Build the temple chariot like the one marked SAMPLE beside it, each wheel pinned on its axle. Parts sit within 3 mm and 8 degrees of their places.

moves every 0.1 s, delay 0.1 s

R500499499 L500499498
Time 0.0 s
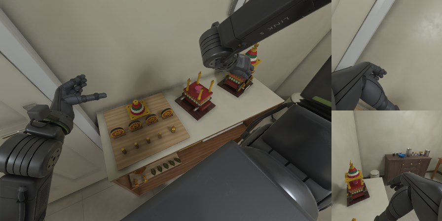C552 R558572355511579560599496487081t513490603i518589604m503590605r489590602l476588586e572488301 L448564323562519576576506436081t513510603i518411604m503411605r489410602l476412586e414613229 E467553

E510497
E536491
E568484
L500500499 E595477
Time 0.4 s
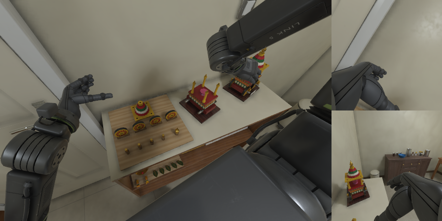C550 R572572347519579559597496475081t513490603i518589604m503590605r489590602l476588586e579488291 L459564328571519568568506427081t513510603i518411604m503411605r489410602l476412586e414613239 E474551

E605475
E594477
E564485
hold
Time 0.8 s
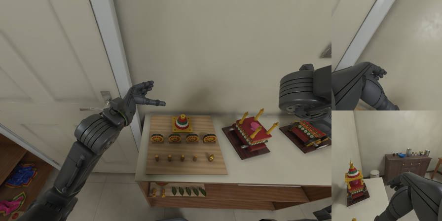C545 R611574308540579546579496439081t513490603i518589604m503590605r489590602l476588586e595490254 L499566335592519535534506406081t513510603i518411604m503411605r489410602l476412586e423615271 E497546

hold
hold
L499499499
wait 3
Lm500503500
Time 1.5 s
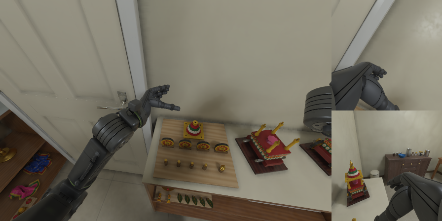C544 R614574302542579545576496435081t513490603i518589604m503590605r489590602l476588586e596490249 L504566335593519530530506405081t513510603i518411604m503411605r489410602l476412586e425615275 E500545

Li498500500m500520498r500513501l500504502
Li496500500m501543483r500537494l502524506
Li496500500m502546463r502552471l505549493
Lm501527464r502539456l506549469
